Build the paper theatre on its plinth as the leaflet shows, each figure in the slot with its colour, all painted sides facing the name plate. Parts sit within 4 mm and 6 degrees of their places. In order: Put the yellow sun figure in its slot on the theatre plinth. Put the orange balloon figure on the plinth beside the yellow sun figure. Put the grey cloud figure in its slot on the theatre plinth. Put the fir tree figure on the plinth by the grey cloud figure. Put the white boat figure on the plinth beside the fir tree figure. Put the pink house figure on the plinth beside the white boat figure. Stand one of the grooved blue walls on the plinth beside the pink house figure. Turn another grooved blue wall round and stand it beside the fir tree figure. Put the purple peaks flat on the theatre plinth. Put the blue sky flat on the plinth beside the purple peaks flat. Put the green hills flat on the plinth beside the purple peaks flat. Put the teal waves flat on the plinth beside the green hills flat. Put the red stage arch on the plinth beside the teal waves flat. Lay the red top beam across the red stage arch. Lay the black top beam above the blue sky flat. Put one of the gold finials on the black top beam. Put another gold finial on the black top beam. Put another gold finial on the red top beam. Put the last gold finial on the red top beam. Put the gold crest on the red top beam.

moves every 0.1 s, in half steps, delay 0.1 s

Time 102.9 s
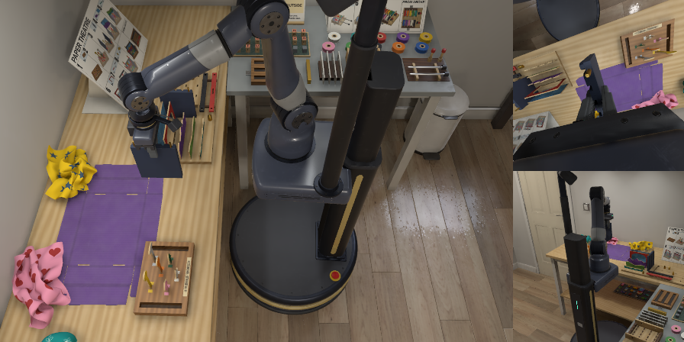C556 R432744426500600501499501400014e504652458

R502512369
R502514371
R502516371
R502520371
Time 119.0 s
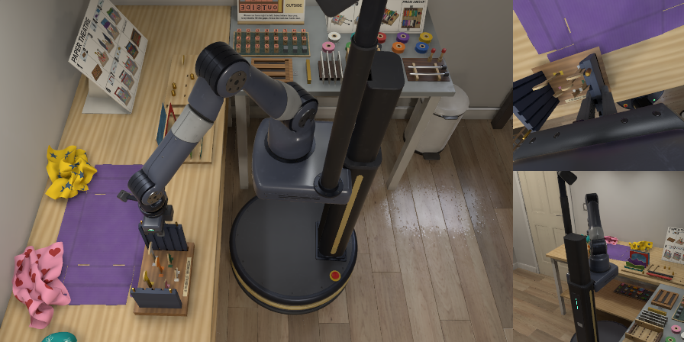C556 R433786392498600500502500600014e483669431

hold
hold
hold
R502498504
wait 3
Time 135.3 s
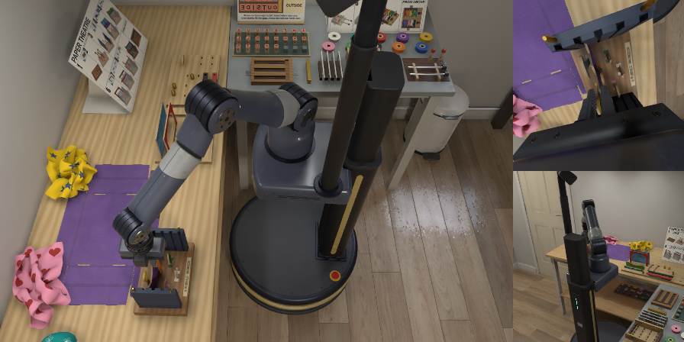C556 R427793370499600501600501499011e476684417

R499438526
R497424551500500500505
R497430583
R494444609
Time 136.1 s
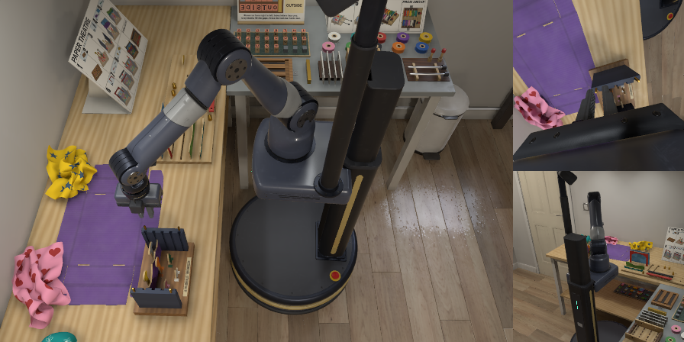C556 R425772400499600500600501499016e484665439

R494498629
R492500630
R492504630500500498500
R492508630
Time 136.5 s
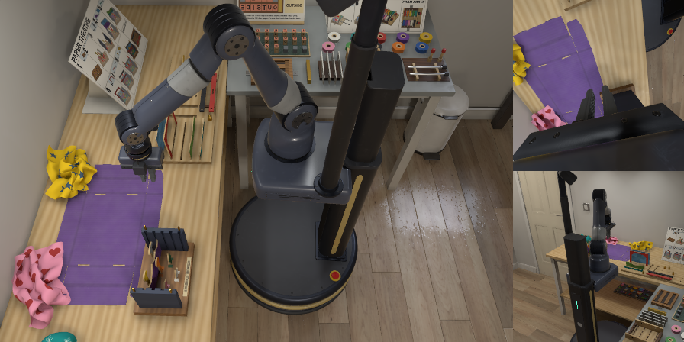C556 R423771429499600500600501499016e486660452

R490512632
R492514630
R492518630
R492522628
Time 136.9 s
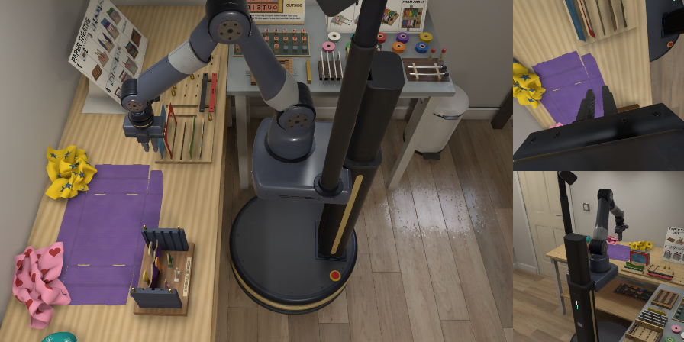C556 R421773457500600499600500499016e485659464

R492526628
R489530626
R492534612
R494538593
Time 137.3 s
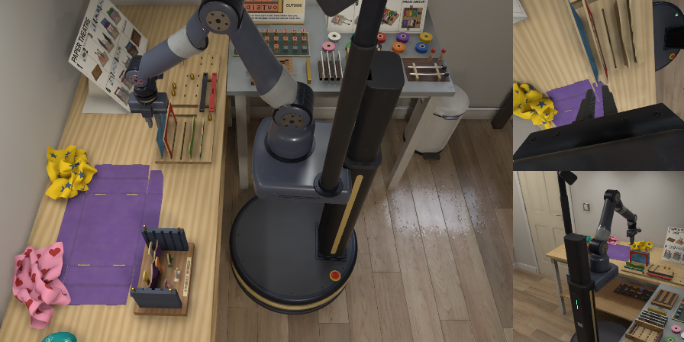C556 R419779484500600499600500499016e480662475

R496536559
R497532528
R499522510
R500514502
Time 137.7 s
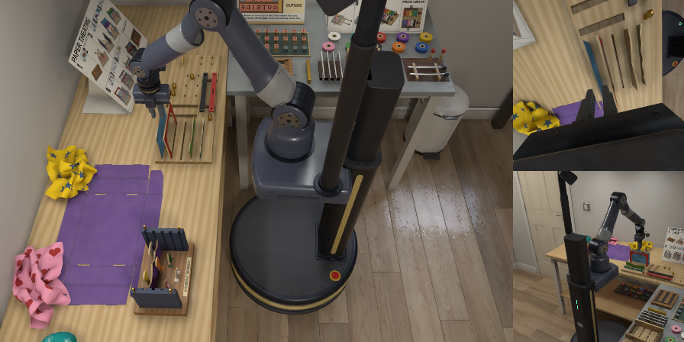C556 R418787499500600499600500499016e474667483

R502506500
hold
hold
hold
hold
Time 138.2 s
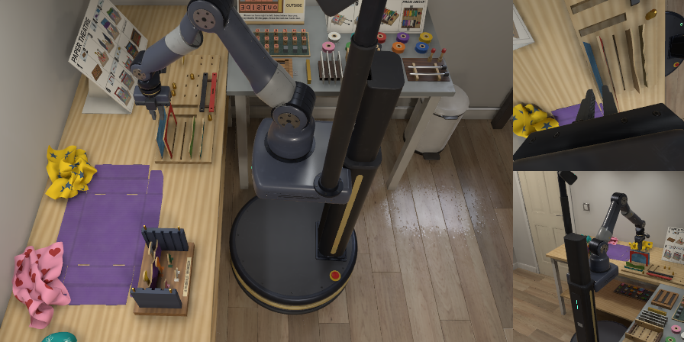C556 R418789499500600500600500499016e473668483

hold
R502500498
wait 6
R500510502500498498500
R500522502
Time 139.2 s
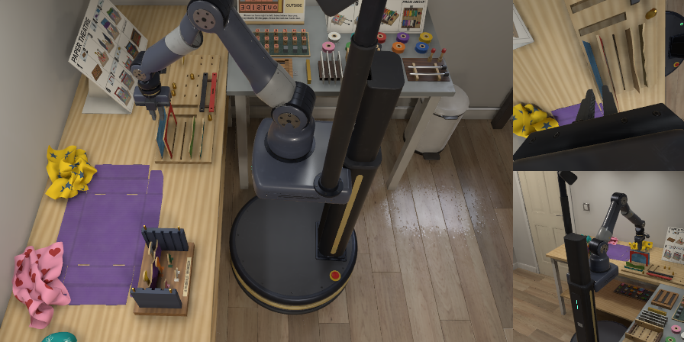C556 R418789499500600500600500499016e473668483

R500526502
R502524502
R502518500
R502512500
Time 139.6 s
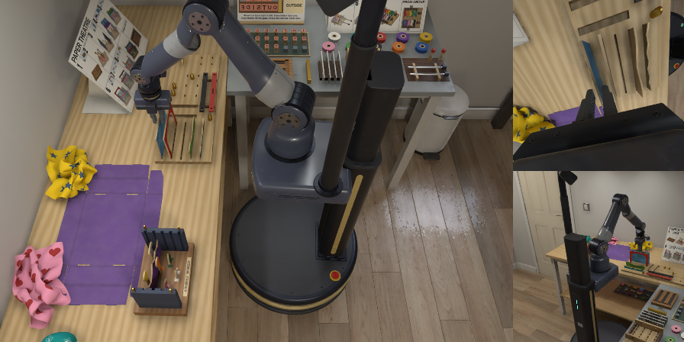C556 R418794499501600499600499500016e470671484

hold
hold
R502498500500500500484
hold
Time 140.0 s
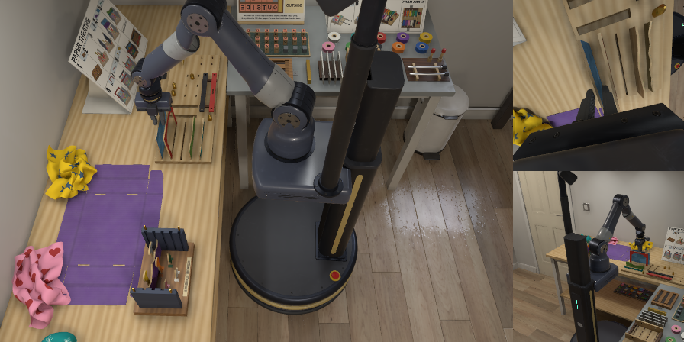C556 R418796499501600499600499500016e469672484

hold
hold
hold
hold
R502484500
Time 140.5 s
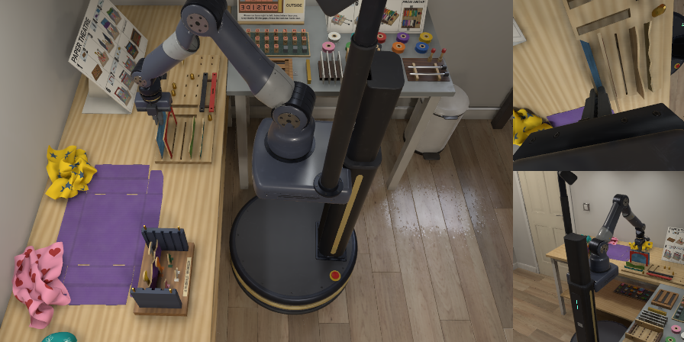C556 R418796499501600499600499500003e469672484

R502466498
R501450494
R502440486
R503430457
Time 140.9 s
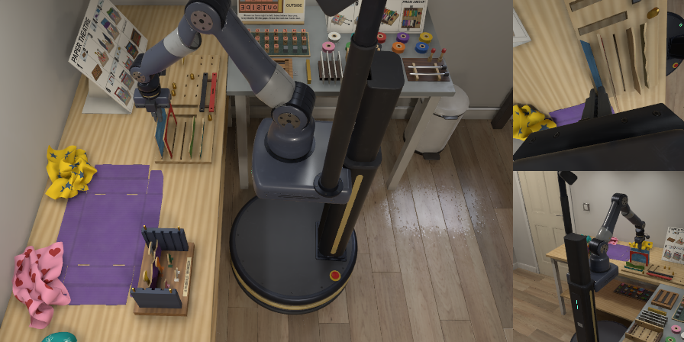C556 R418789498501600500600499500003e472669483

R504422427
R506426405
R506432391
R506440387
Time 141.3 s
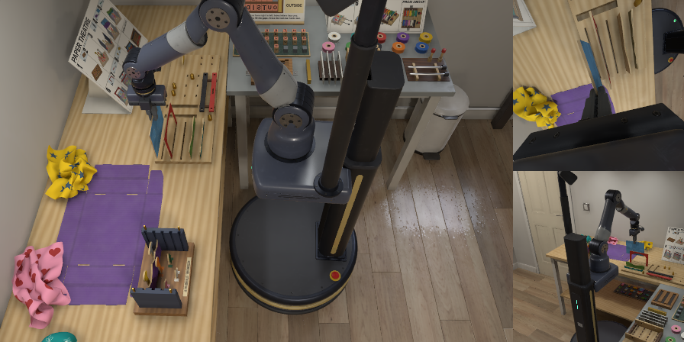C556 R418774484501600500600499500003e482661474

R506446385
R506450383498500502500
R505454381
R505458379
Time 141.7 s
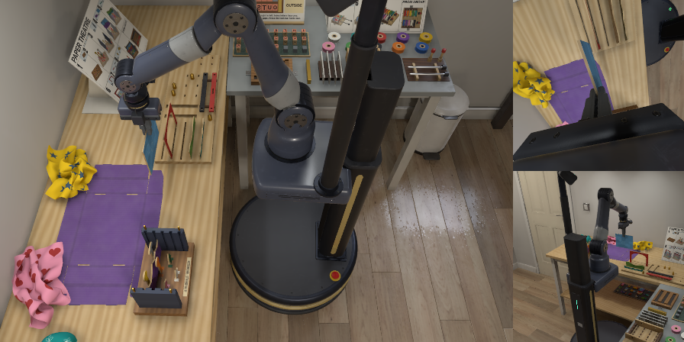C556 R419762459500600500600500500003e490657465

R503462381
R505462377498502500500
R505466377
R505470377
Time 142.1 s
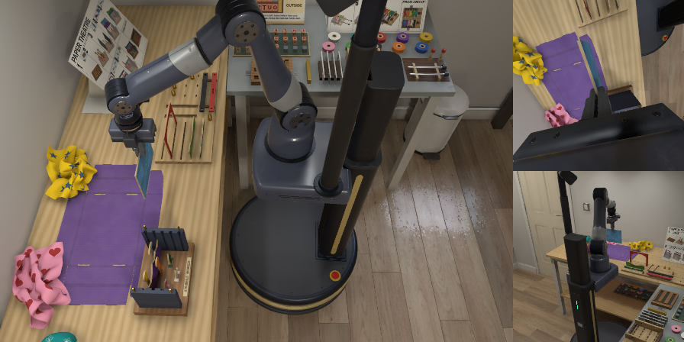C556 R420753432500600500600500499003e492656456

R505472379
R507474377
R507480377
R505486377500500502500
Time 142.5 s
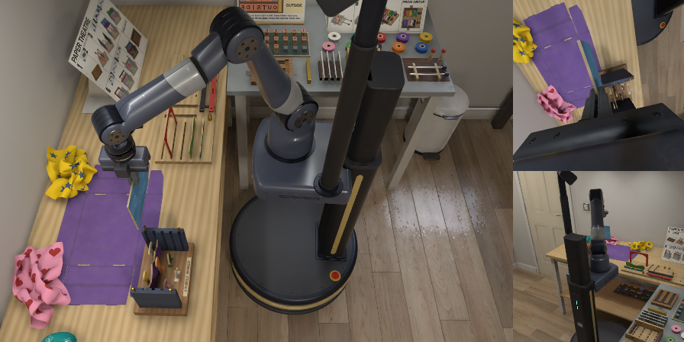C556 R421747404500600500600500499003e490660445

R505490377
R504502391
R505516411
R504526445
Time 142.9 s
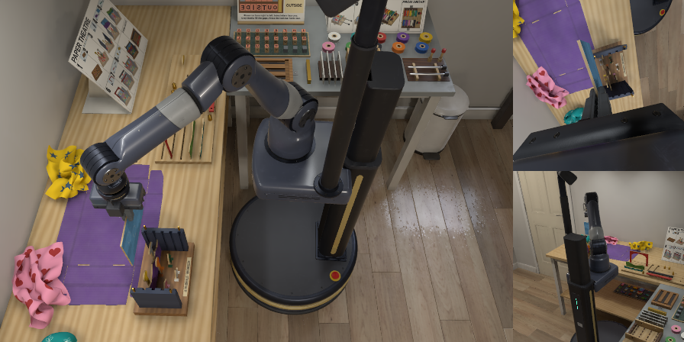C556 R421745377499600501600501498003e485668431

R502528478
R500522496
R500512502
R502506504
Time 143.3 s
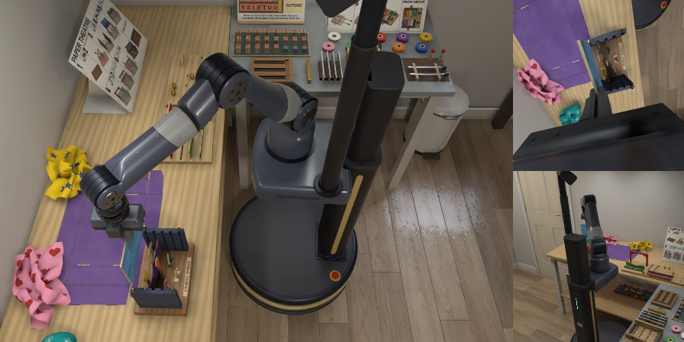C556 R422751369499600501600501499003e483672426

hold
hold
R500496502
hold
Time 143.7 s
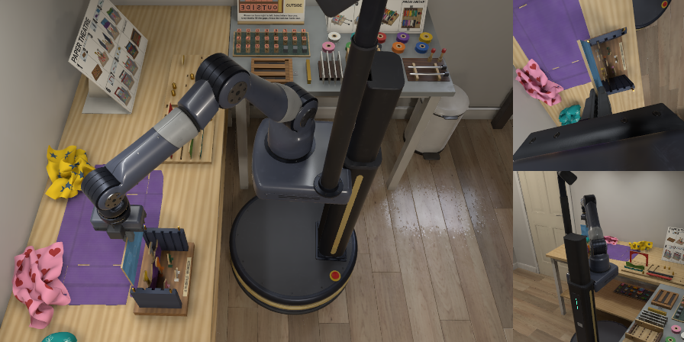C556 R422752370499600501600501499003e483672426

hold
R502502502
R502504502
R502506502
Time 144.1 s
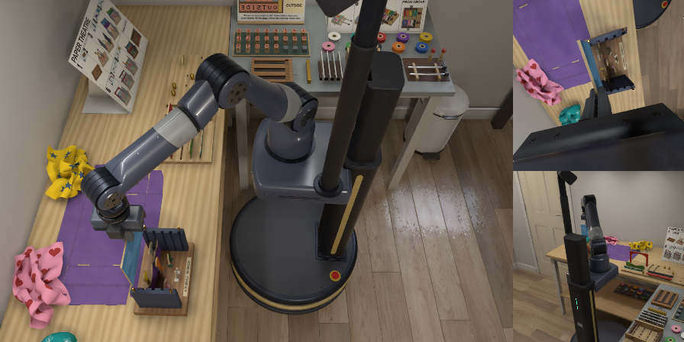C556 R422752370499600501600501499003e483673426

R500508502
R500508502
R500508502
R502508502
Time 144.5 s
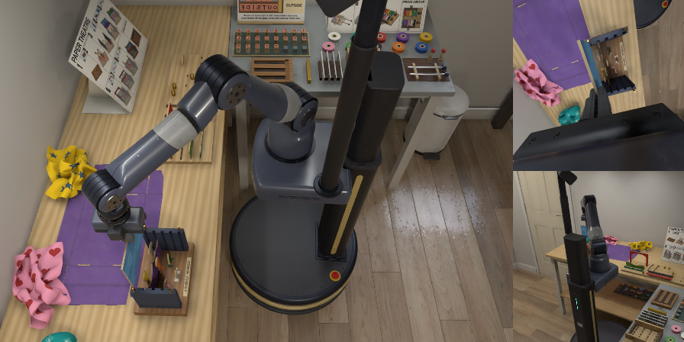C556 R421754369499600501600501499003e482673425

R502508504
R502506504
R500508502
R500508502
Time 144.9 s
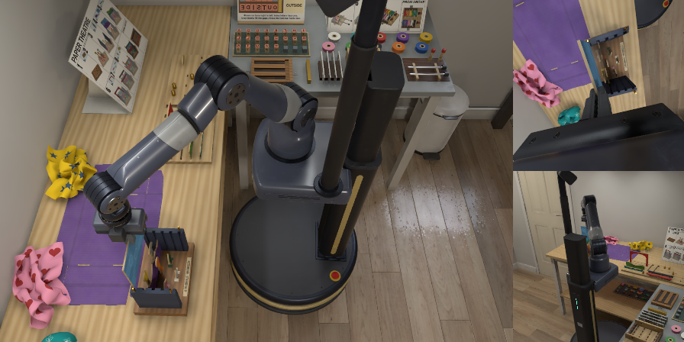C556 R421756370499600501600501499003e482673425

R502508502
R502506502
R502506502
R502508502
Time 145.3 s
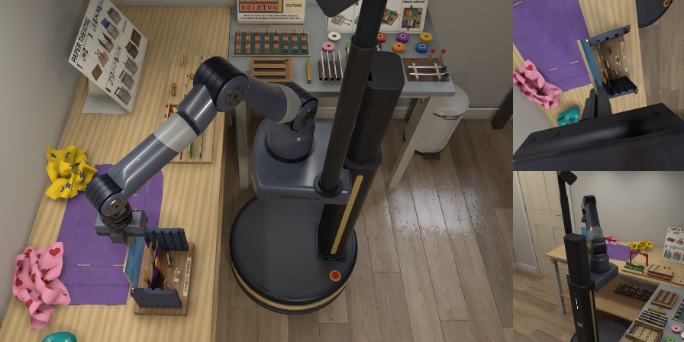C556 R421758370499600501600501499003e481674425

R502508502
R500508502
R500506502
hold
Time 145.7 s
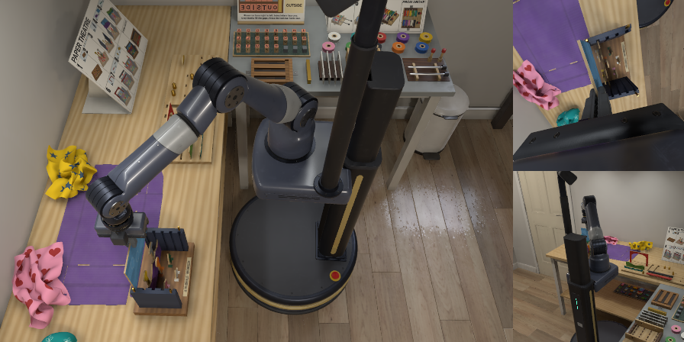C556 R421761370499600501600501499003e481674424

R502500502
hold
hold
hold
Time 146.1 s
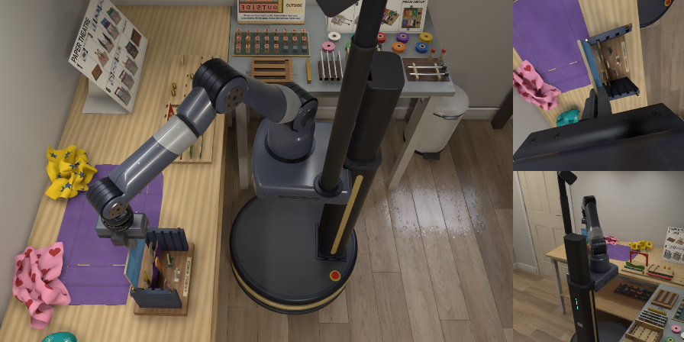C556 R421761369499600501600501499003e481675424

hold
R502498504
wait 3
R500512504
R500528502
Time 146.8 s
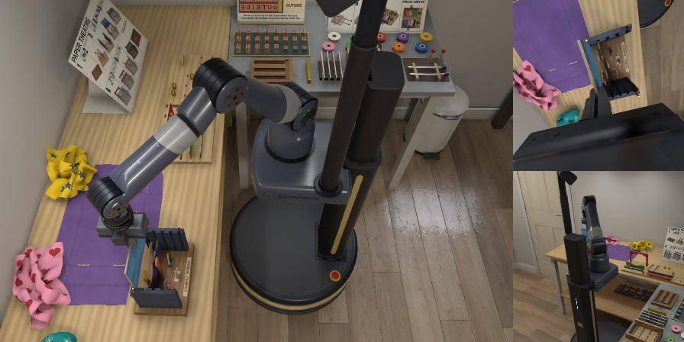C556 R421761370499600501600501499003e481674424

R502544502
R502554502
R500558502
R500558502
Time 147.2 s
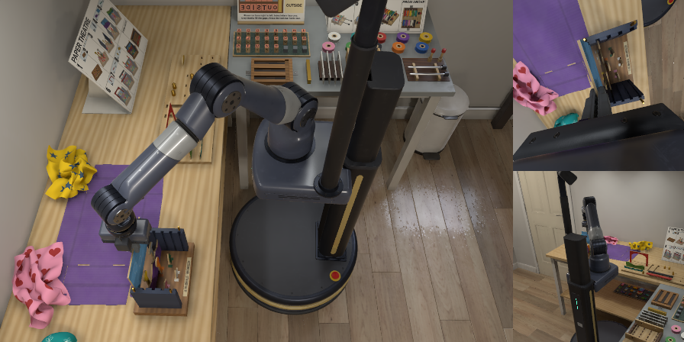C556 R421771370499600501600501499003e479677422

R500556502
R500554502
R500544502
R502532502
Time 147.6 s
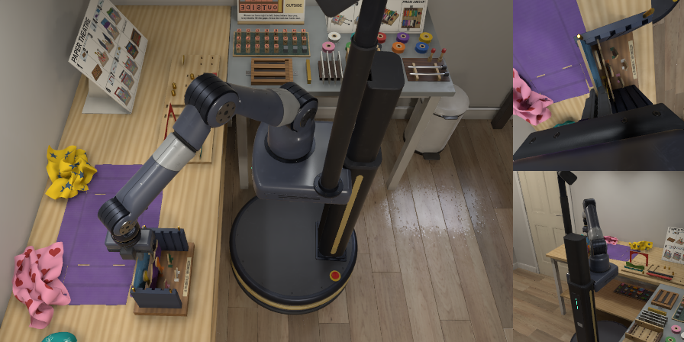C556 R421784370499600501600501499003e476682419

R502518502
R502510502
R500504502
hold
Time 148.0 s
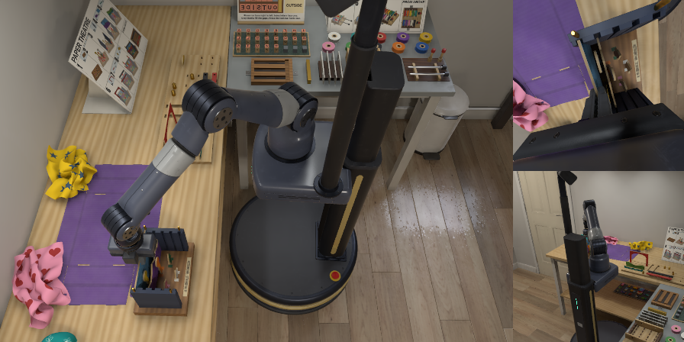C556 R421789370499600501600501499003e474685418

hold
hold
R502498502500502500510
R502498502500502500508
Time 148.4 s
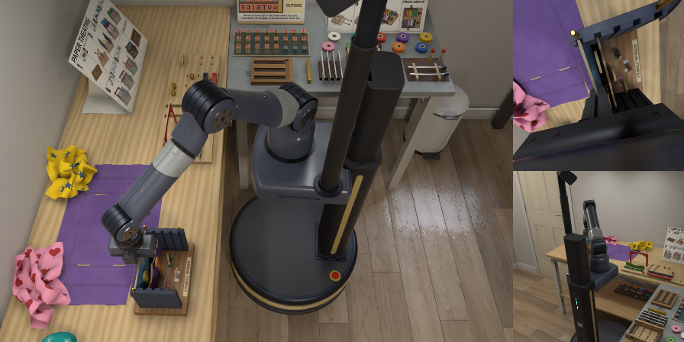C556 R421789370499600501600501498003e474685418

hold
hold
hold
hold
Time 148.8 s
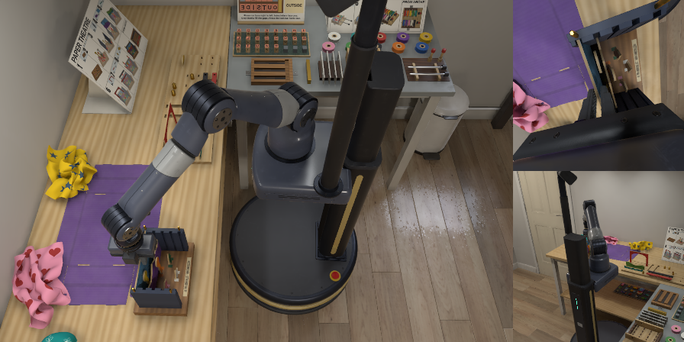C556 R421789370499600501600501498011e474685418

R502482502
R503466506
R506450517
R508444537
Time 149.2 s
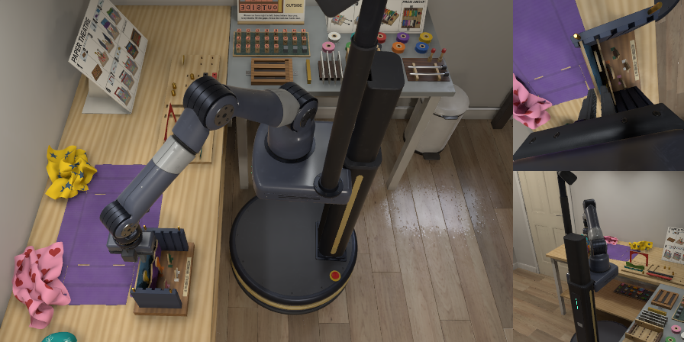C556 R421785371499600501600501498011e475683419

R514452575
R520470611500500500505
R522488626
R524500628
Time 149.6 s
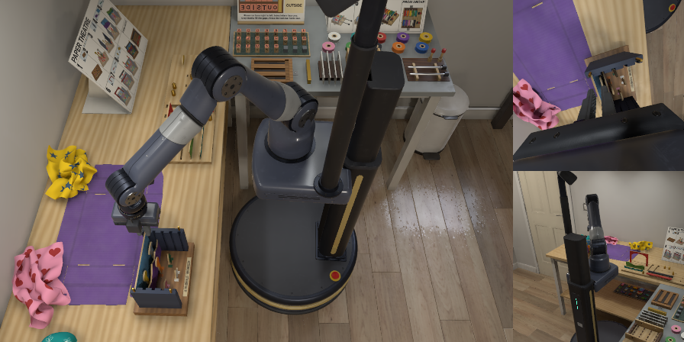C556 R424776389499600500600501498016e480671430

R524510628
R524516628
R524520630500498498500
R524524628
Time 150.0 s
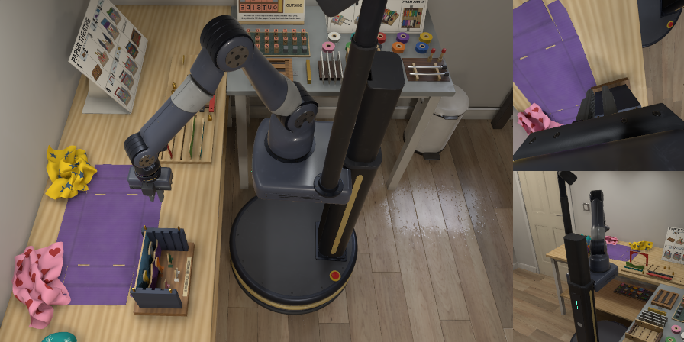C556 R430779417499600500600501498016e485663444

R522528628
R522530626
R522532628502500500500
R522534626
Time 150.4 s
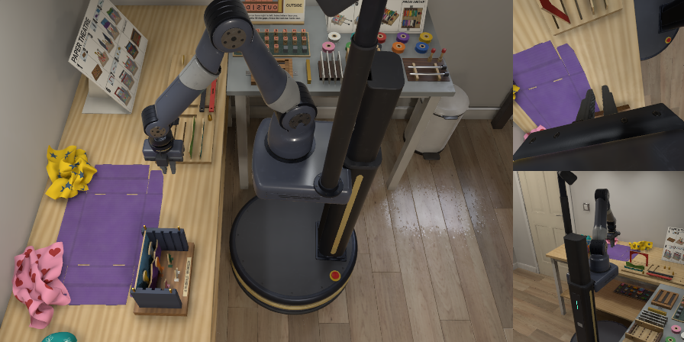C556 R435785445500600499600500499016e485660456

R522538626
R521540624
R521542622
R521548620502498498500
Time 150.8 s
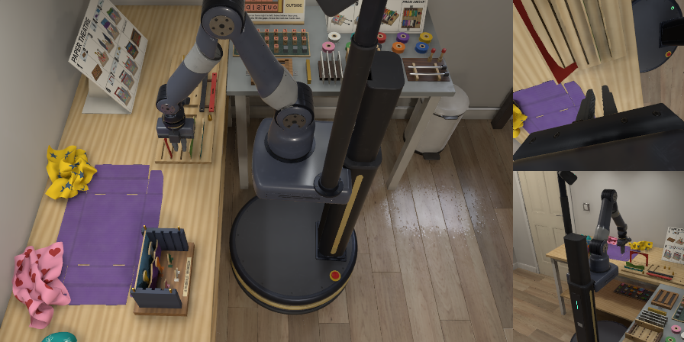C556 R440794472500600499600500499016e482661469

R520550609
R516550591
R508544557
R503536528
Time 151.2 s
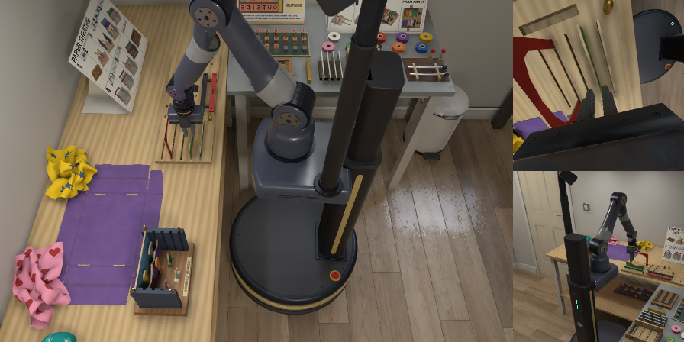C556 R444805493501600499600499499016e475667483

R499526510
R500516504
hold
hold
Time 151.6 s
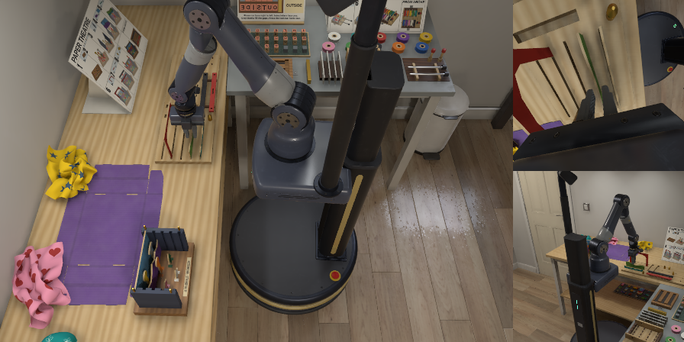C556 R444810495501600499600499500016e470671487

hold
hold
hold
R500500498
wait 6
R500512498
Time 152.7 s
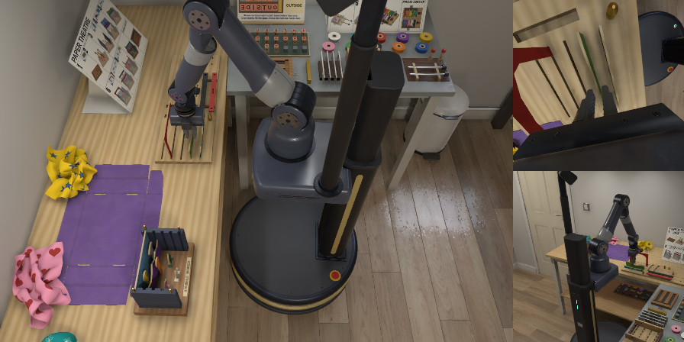C556 R444810495501600500600499500016e470671487

R500524498
R500524498
R500516500
R502506500
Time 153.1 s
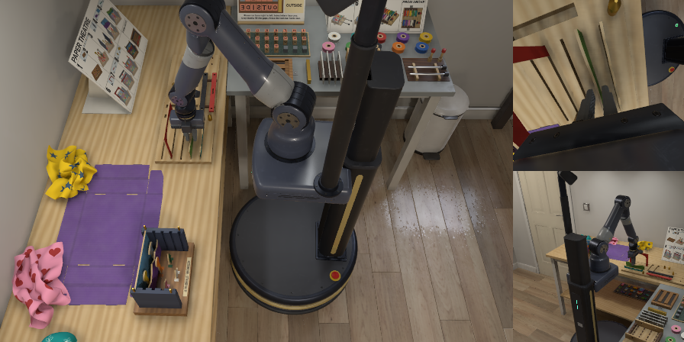C556 R443814495501600500600499500016e467674487

hold
hold
R500500500502500500484
hold
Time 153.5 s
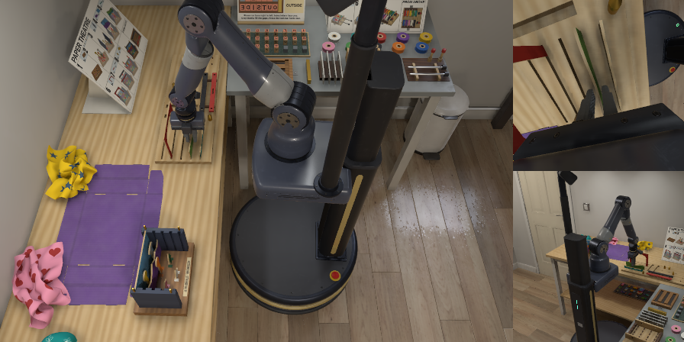C556 R443815495501600500600499500016e466675487

hold
R502498502
hold
hold
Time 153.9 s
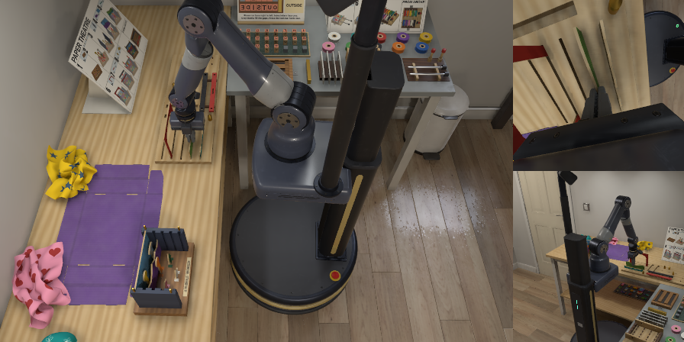C556 R443815495501600500600499500003e466675487

hold
R502484500
R502468498
R503454492
